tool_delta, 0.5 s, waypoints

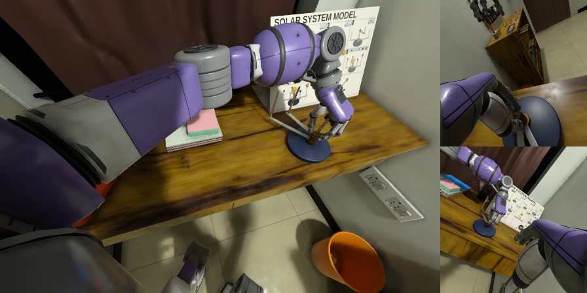R 431 217 2, -2 97 26, -9 -26 96, 96, tips 15 -12 123, 21 106 124, 4 106 125, -13 107 122. L 293 350 296, 0 100 -3, -67 2 74, 16, tips 15 -29 124, 23 -60 126, 6 -61 125, -10 -43 56. Base. Head 30 55. Camera 417, 0 82 57, 100 0 0

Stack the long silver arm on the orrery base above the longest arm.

R500500500 L500500500500500500519t500507500i500488499m500490500r500502506 B500500500
